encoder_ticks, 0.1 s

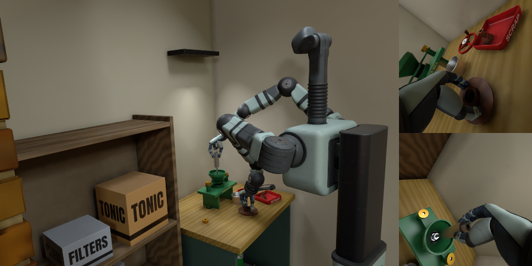R joints 136 -2 31 88 16 -13 -16, 588 1 254, -1 0 -100, 90 43 -1, 18, tips 13 24 105, 20 54 106, 5 55 105, -9 36 47. L joints 107 -10 42 115 42 40 6, 401 -21 25, 1 2 -100, -93 36 0, 52, tips 13 -7 104, 20 -71 105, 5 -72 105, -9 -33 55. Torso joints 760. Base. Camera -462 957 639, 76 -62 -18, -64 -77 -5
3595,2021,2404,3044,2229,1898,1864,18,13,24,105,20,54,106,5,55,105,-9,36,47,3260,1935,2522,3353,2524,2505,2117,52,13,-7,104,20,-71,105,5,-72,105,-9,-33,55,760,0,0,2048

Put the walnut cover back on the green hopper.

3594,2021,2404,3046,2229,1901,1864,3,15,45,97,18,42,102,5,46,101,-9,36,47,3260,1936,2522,3353,2524,2505,2117,52,13,-7,104,20,-72,105,5,-72,105,-9,-34,55,760,0,0,2048
